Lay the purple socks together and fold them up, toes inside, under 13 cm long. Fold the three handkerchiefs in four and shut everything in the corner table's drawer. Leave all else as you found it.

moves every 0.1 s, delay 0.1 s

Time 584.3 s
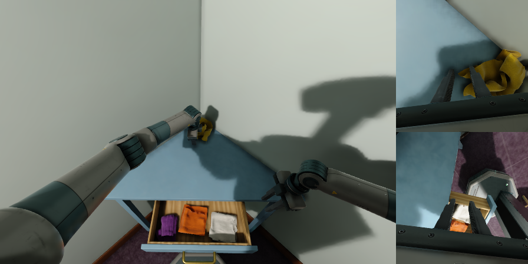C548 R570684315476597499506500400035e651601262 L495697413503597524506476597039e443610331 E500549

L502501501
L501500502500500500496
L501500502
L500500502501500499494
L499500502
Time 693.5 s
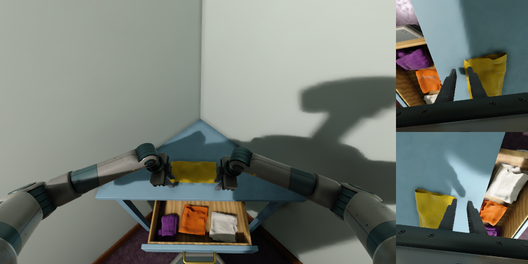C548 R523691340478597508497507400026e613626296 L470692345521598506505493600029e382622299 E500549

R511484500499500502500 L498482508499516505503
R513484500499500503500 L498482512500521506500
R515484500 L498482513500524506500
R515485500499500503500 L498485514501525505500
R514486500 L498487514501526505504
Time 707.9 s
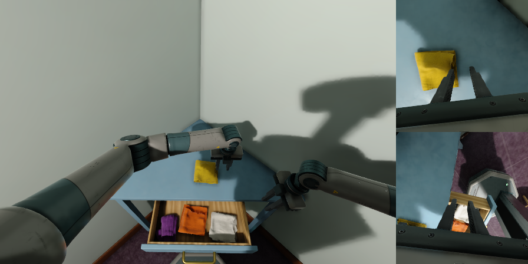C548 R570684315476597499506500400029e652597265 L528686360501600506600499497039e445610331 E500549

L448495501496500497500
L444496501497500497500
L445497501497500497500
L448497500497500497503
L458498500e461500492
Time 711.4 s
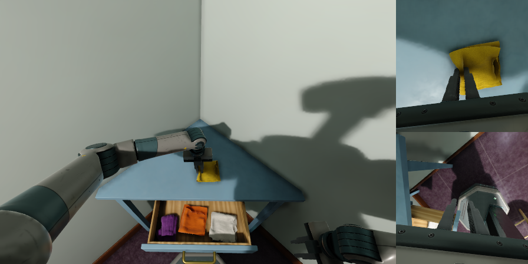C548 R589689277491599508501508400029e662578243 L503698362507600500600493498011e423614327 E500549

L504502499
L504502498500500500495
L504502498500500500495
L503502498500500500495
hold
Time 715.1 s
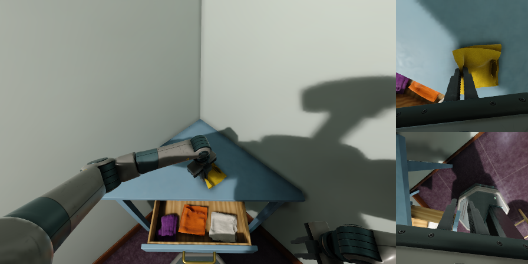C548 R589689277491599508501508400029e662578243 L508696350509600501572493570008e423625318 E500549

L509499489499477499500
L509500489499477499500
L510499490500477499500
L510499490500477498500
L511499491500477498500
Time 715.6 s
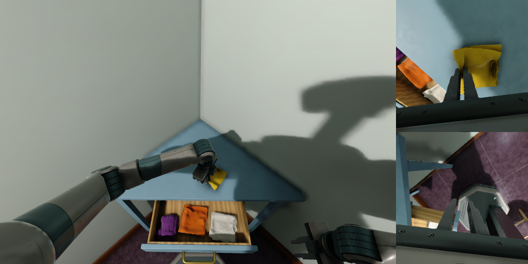C548 R589688277491599508501508400029e662578243 L512695346510600502547493588008e426630314 E500549

L511499492500477498500
L512499492500478499500
L513500492500478499500
L513499492500479499500
L514499492500479499500
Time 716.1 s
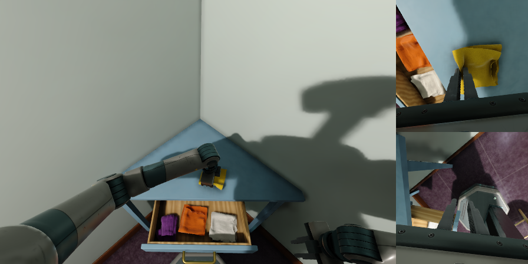C548 R589688277491599508501508400029e662578243 L517695343510599505518493598006e431635309 E500549

L514499491500480499500
L514499492501480499500e514502498
L514499491501481499500e512497504
L513499491501482500500e510493509
L513499491500486500490e511496506
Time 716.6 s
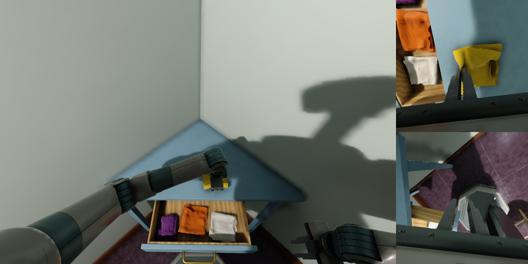C548 R589689277491599508501508400029e662578244 L522696340509599508491493599005e436636308 E500549

L513499490499490499500e513499502
L513499488499494499500e512499501
R499499499 L512499486e510498502
L510499485499499500500e507496505
L507499485e504495506
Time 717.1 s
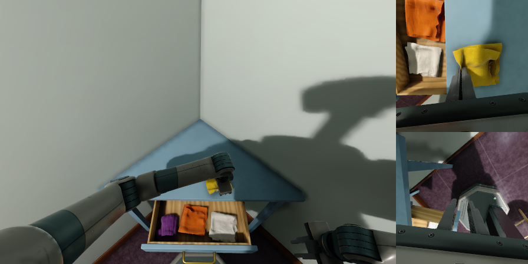C548 R589689277491599508501508400029e662578244 L527696336509599508482494598002e439635309 E500549

L504499484499503500500
L501499484499506499500
L499499484499510499500
L498499485499512500500
L498499487500511500500
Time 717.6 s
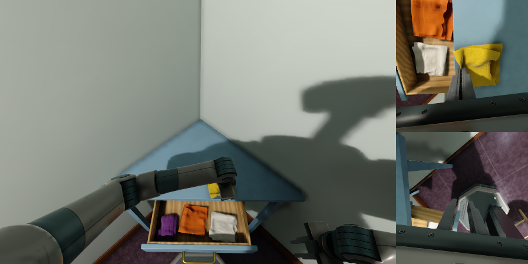C548 R589689277491599508501508400029e662578244 L529696330510599506490495599002e438634310 E500549

L498499490500510500500
L498500494
hold
hold
hold
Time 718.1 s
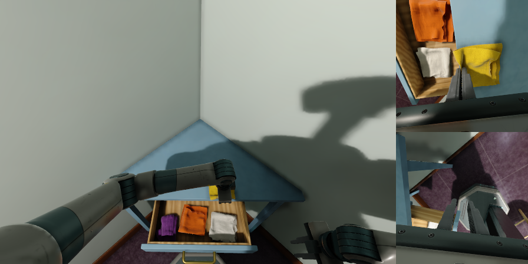C548 R589689277491599508501508400029e662578244 L528696328510599505499495600002e437634311 E500549

L499499496500501500500
L499500493
L500501487500503500500
L500502483500503500500
L500503480500504500500
L500505480500504500500
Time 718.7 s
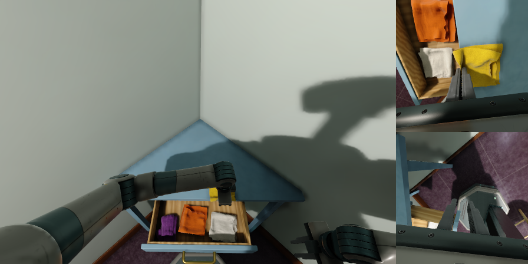C548 R589689277491599508501508400029e662578244 L528696324511599505502495600002e437635309 E500549

L499507481
L499510481499502500500
L499514482499502500500
L499517483498502500500
L499518484498502500500
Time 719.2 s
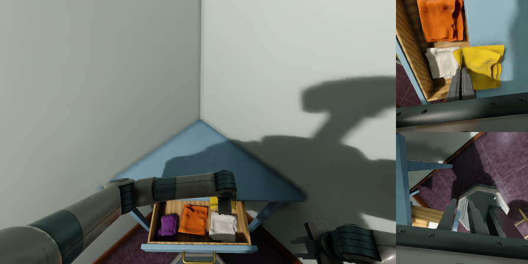C548 R589689277491599508501508400029e662578244 L528700317510599504505496600002e437637306 E500549

L499519484498502500500
L499520484
L499521484499501500500
L499520485499501500500
L499519485498501500500
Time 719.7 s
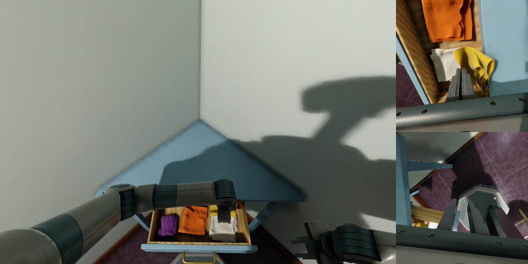C548 R589689277491599508501508400029e662578244 L528708311510599501507498600002e437640303 E500549

L499518485
L499517486
L499514485499500500500
L499511485498501500500e501507489
L499508484
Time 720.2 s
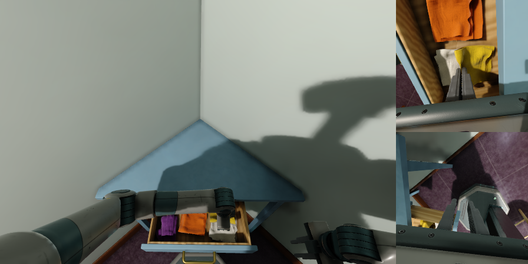C548 R589689277491599508501508400029e662578244 L528715306510600499508500600002e437642299 E500549

L499507484498502500500
L499505485
L499504486498501500500
L498502488
L498501490498500500500
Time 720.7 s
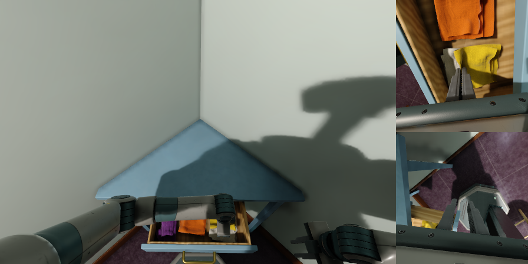C548 R589689277491599508501508400029e662578244 L528718301510599497510502599002e437644296 E500549

hold
L499500496
hold
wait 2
L499500497
L499501494
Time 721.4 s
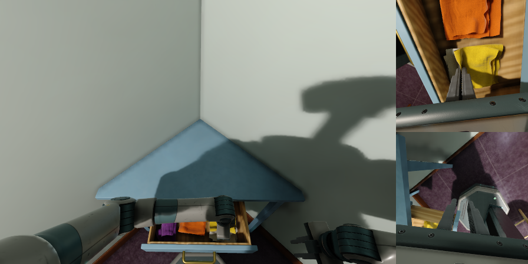C548 R589689277491599508501508400029e662578244 L527718298510599495510504599002e436644295 E500549

L499502491500500501500
L499502490501500501510
L500501494501500502506
L500500499500500502508
L500500504
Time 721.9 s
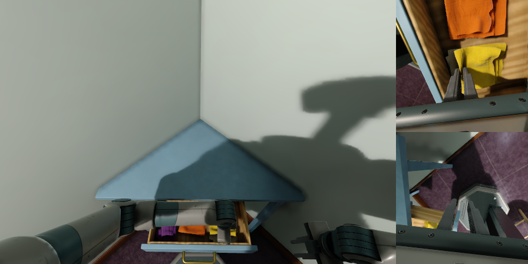C548 R589689277491599508501508400029e662578244 L528719296508600496510503599014e438645294 E500549

L499500508500500501513
L499500508
L500499507
hold
L500497502
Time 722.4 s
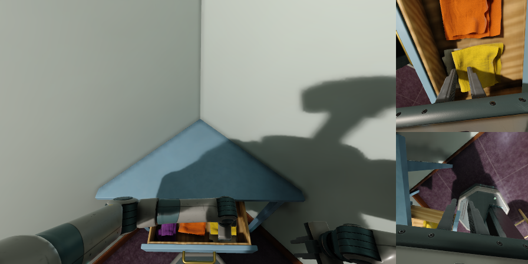C548 R589689277491599508501508400029e662578244 L528719299507600496510504599027e439644296 E500549

L499494501
L499490500501500500500
L499486501501500499500
L499482501502500498500
L498477502502500498500
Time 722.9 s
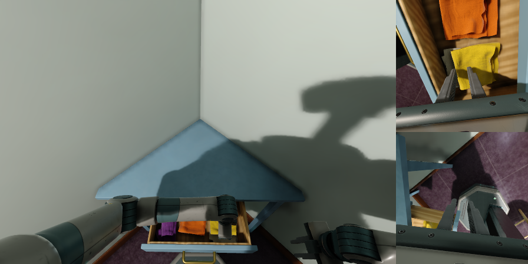C548 R589689277491599508501508400029e662578244 L528715300508600497510502599027e438644297 E500549

L497473502503500497500
L496469503503500497500
L494467505503500497500
L493466506504500497500
L493468506504500497500
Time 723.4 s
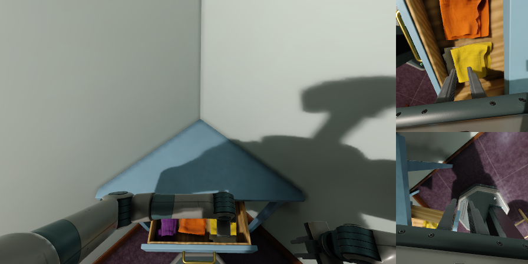C548 R589689277491599508501508400029e662578244 L526704301512599501510498600027e434642300 E500549

L494473504
L495479503502500498500
hold
hold
hold
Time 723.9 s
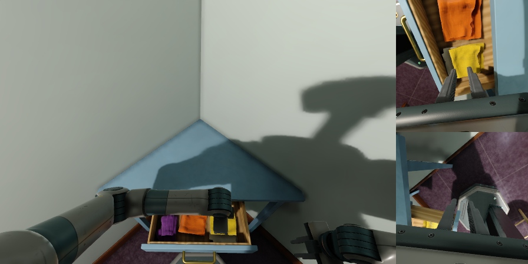C548 R589689277491599508501508400029e662578244 L525697303514599504510495599027e431640302 E500549

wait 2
L494498499
L488496499500500499504
L477494500500499499500
L468493500500499498504e467499495
L458492500500498498500
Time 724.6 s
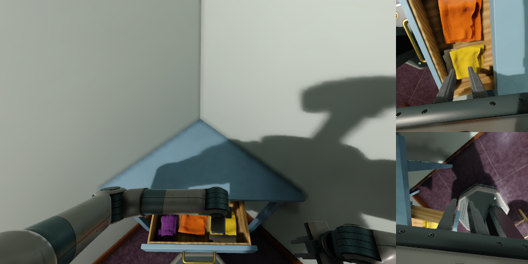C548 R589689277491599508501508400029e662578244 L521695303515599504509495599036e425639302 E500549

L453492499500498498504
L450492500500498498500
L449494500500498499505
L447496500
L446498500500498500506
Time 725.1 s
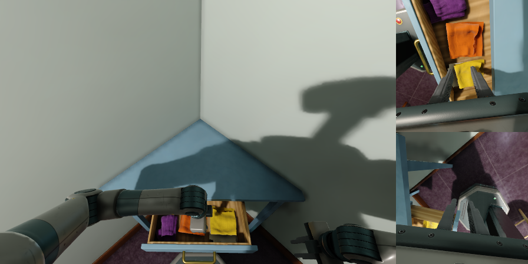C548 R589688277491599508501508400029e662578244 L503693303517598504507495600044e405636298 E500549

L441499499
L438500499499499500507
L433500499499499500500
L432499498499499500506
L433499498499499500500
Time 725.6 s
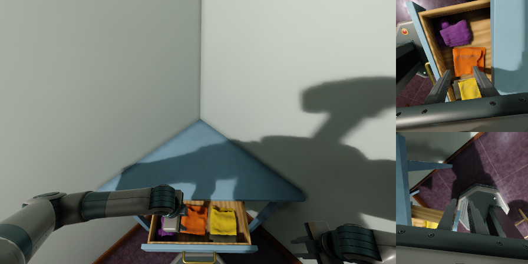C548 R589688277491599508501508400029e662578244 L480693304517598504505495600063e381627292 E500549

L436499498499498500505
L442499499
L449500499
L460500499
L471500498
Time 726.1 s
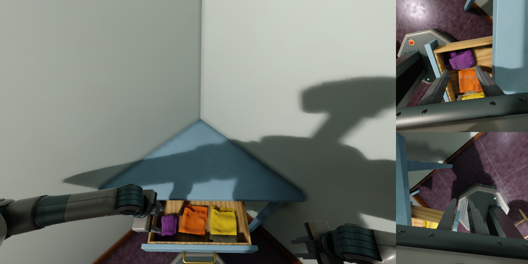C548 R589688277491599508501508400029e663578244 L457692304517598503503496600068e362615282 E500549

L483499499
L492499499
hold
hold
hold
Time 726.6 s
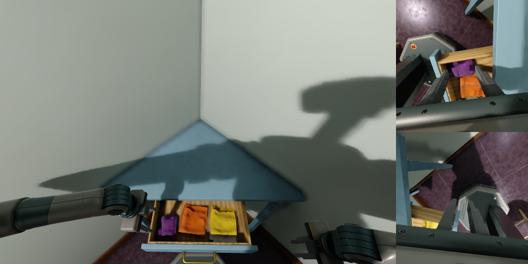C548 R589688277491599508501508400029e663578244 L452692304517598503503496600068e359612280 E500549

hold
hold
L500500499
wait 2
L502500497500502500500
L503500495499504500490
L507500491499509500500
L510500487498513501484
L514501483498518501500
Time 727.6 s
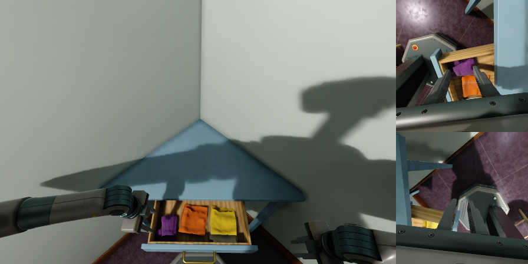C548 R589688277491599508501508400029e663578244 L453693302517598501510497599049e361613282 E500549

L516502479498522501489
L519502477497524501500
L520502475497526502491e522510522
L521502475497526503500
L521502476498527503493
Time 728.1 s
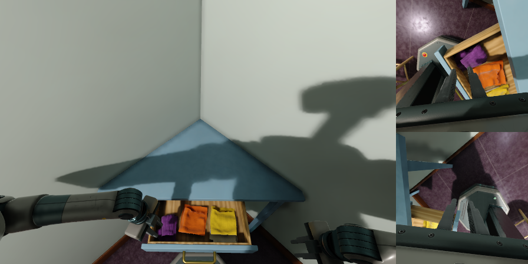C548 R589688277491599508501508400029e663578244 L461694293514599493541501591029e368617288 E500549

L522503475498527503500
L522503475498527503495
L523503475498527503500
L524504476499527504496
L525504477500527504500
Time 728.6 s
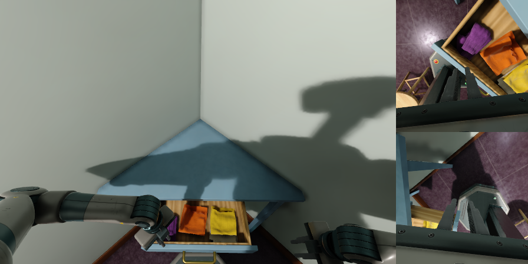C548 R589689277491599508501508400029e663578244 L469695284506599487571506571013e381624297 E500549

L525504478500527505497
L525504478501526505500
L526504478502526505500
L526505478502526505500
L527505479503526505497
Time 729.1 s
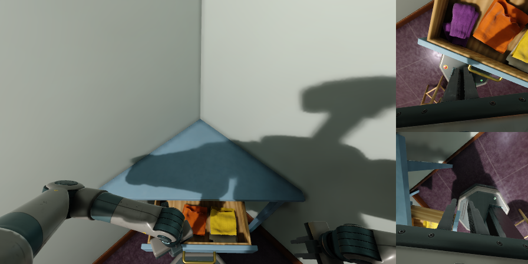C548 R589689277491599508501508400029e662578244 L479697275494599488590510542009e401631304 E500549

L527506479503526504500e564505523
L527507479504526504495e566501524
L525508479504525504500
L523510480504523503500
L518511482503519503500
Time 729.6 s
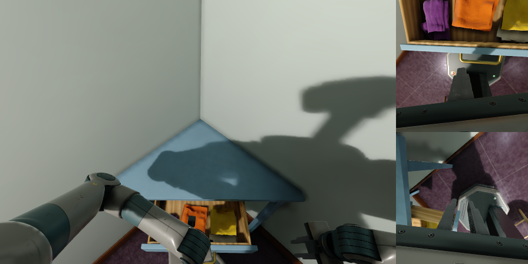C548 R589689277491599508501508400029e662578244 L489700267486599497598515509000e425633310 E500549

L514513485502514501500
L508519489501508501500
L504524491
L501527494
L500525496
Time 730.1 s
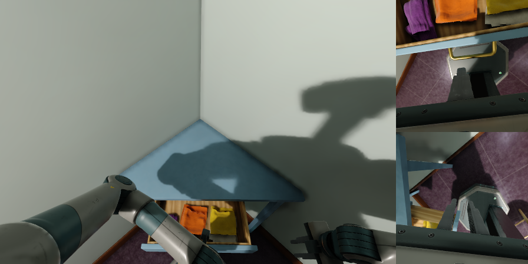C548 R589689277491599508501508400029e662578244 L493708263484599500599516497000e433636308 E500549

L499517498
L499509498
hold
hold
hold
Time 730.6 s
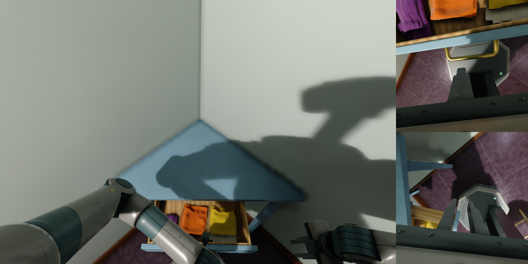C548 R589689277491599508501508400029e662578244 L493713263484599500599516497000e433637307 E500549

L499505499
L499511500
L499520500
L499525501
L499525501
L499521502
